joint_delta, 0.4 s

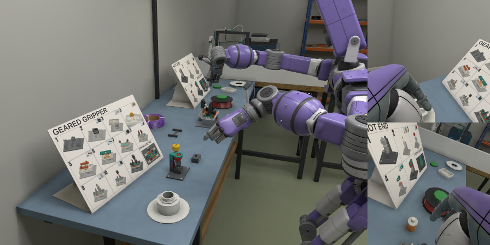R joints 114 25 -86 62 -129 106 -55, 655 -252 206, 26 0 -96, 0 -100 0, 55, tips 15 -1 124, 15 94 125, 6 44 73, -10 40 66. L joints 102 87 -78 131 38 -75 135, 499 372 226, 66 -24 -71, -35 -94 0, 16, tips 14 -25 124, 15 -69 125, 6 -44 74, -10 -40 66. Torso joints 473. Base. Camera 303 1261 657, 28 -88 -39, -95 -31 0

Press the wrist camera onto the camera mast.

R646558388631655543557501t500500500i500500500m500500500r500500500 L499499499499499499500499t500500500i500501500m500500500r500500500 B500500500
